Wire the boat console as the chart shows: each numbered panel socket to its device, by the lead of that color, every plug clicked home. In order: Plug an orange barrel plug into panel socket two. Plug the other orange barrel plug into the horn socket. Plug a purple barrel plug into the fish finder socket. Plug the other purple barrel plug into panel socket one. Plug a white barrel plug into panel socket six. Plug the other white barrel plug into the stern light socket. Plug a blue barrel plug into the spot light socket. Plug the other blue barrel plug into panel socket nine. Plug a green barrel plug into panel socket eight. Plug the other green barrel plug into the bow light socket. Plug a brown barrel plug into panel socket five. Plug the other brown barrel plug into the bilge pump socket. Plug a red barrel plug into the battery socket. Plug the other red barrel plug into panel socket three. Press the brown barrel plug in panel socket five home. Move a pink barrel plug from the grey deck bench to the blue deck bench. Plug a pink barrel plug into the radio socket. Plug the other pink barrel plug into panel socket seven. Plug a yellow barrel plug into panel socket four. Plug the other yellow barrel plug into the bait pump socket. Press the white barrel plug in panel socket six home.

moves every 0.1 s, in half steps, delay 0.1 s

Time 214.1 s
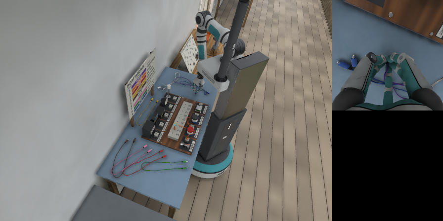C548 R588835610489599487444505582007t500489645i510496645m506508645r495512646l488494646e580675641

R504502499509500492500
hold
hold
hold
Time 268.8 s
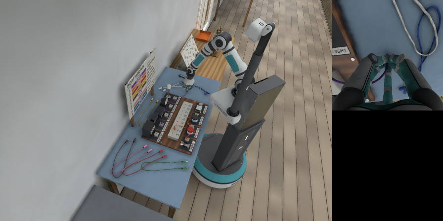C548 R567835618496600507599503514002t500491645i508497645m506507645r495509645l491496645e610684581

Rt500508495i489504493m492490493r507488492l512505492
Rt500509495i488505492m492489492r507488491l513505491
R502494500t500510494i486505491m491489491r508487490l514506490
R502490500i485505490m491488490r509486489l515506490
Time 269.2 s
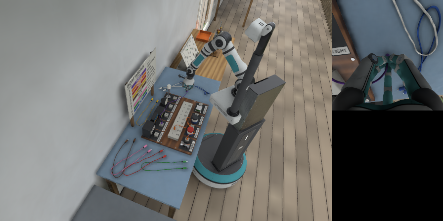C548 R567835618496600507599503514002t500491645i508497645m505507645r495508645l491496645e610684581

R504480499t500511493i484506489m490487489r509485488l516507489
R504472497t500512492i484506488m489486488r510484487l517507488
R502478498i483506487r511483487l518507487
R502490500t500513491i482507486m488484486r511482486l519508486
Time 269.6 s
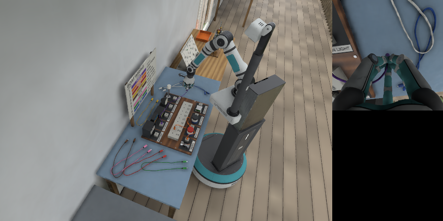C548 R567830617496600507599503514001t500492645i507497645m505506644r496508645l491496645e612682580

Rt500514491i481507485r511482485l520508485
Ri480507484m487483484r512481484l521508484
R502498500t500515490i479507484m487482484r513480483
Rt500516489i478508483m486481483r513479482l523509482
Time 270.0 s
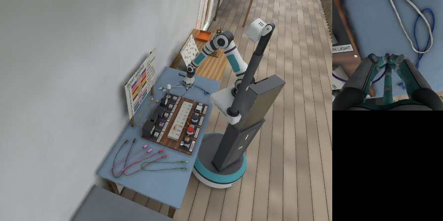C548 R567830617496600507599503514001t500492645i507497644m505506644r496508645l492496645e612681579

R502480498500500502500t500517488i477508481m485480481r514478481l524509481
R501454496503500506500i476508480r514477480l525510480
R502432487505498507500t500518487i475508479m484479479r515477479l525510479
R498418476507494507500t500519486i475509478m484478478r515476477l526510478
